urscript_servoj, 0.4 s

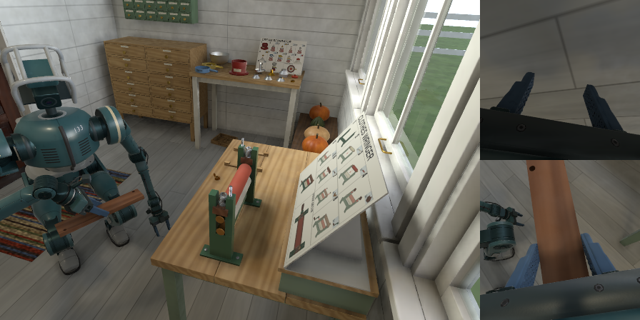R joints 68 31 -57 104 -89 78 -25, 448 -3 663, 1 64 -77, 100 0 1, 58. L joints -25 25 -20 56 15 -6 20, 134 364 63, 34 2 -94, -5 100 0, 70. Torso joints 24. Base. Camera 1344 -182 1360, -61 60 -51, 68 73 4
servoj([1.1796, 0.5394, -0.9867, 1.8090, -1.5467, 1.3629, -0.4310]) # right
rq_move(122) # right
servoj([-0.4437, 0.4432, -0.3452, 0.9844, 0.2545, -0.1116, 0.3494]) # left
rq_move(93) # left
set_torso([0.024])
set_base([0.000, 0.000, 0.0000])

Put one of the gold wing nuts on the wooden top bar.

servoj([1.1810, 0.5391, -0.9860, 1.8086, -1.5458, 1.3637, -0.4305]) # right
rq_move(144) # right
servoj([-0.4428, 0.4436, -0.3470, 0.9830, 0.2557, -0.1100, 0.3496]) # left
set_base([-0.014, 0.026, -0.0664])
